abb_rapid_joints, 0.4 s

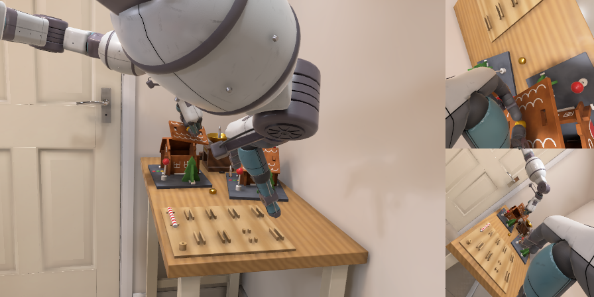R joints -38 114 36 108 -11 37 61, 635 -260 260, 33 34 -88, -12 94 32, 119, tips 21 -14 152, 30 130 154, 6 130 155. L joints 99 75 -89 101 68 -62 -46, 689 562 197, 21 66 -72, -42 73 54, 1, tips 25 -41 133, 28 -71 136, 9 -56 79. Torso joints 503. Base. Camera 371 -930 480, 28 93 -22, 96 -27 6
T_ROB_R: MoveAbsJ [-38.1,114.3,35.9,107.5,-10.8,37.4,61.2], vmax, fine, tool0;
T_ROB_R: g_MoveTo 119.0;
T_ROB_R: Set_thumb [21.3,-13.6,151.9];
T_ROB_R: Set_index [29.9,129.6,153.6];
T_ROB_R: Set_middle [5.8,130.3,154.5];
T_ROB_L: MoveAbsJ [99.1,74.9,-89.4,100.9,67.6,-61.5,-46.0], vmax, fine, tool0;
T_ROB_L: g_MoveTo 1.5;
T_ROB_L: Set_thumb [24.5,-41.3,133.2];
T_ROB_L: Set_index [27.5,-70.6,136.0];
T_ROB_L: Set_middle [8.9,-55.9,78.7];
Set_torso [502.9];
Set_base [0.0,0.0,0.0];

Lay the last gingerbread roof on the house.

T_ROB_R: MoveAbsJ [-38.0,114.3,35.9,107.6,-10.9,37.4,61.3], vmax, fine, tool0;
T_ROB_R: Set_thumb [21.2,-13.5,151.9];
T_ROB_R: Set_index [30.0,129.5,153.6];
T_ROB_R: Set_middle [5.7,130.2,154.5];
T_ROB_L: MoveAbsJ [96.0,74.0,-89.2,94.4,70.1,-62.6,-39.6], vmax, fine, tool0;
T_ROB_L: g_MoveTo 0.0;
T_ROB_L: Set_thumb [25.2,-47.0,131.0];
T_ROB_L: Set_index [28.4,-64.8,133.4];
T_ROB_L: Set_middle [8.9,-55.9,78.6];
Set_base [-0.1,0.0,0.0];
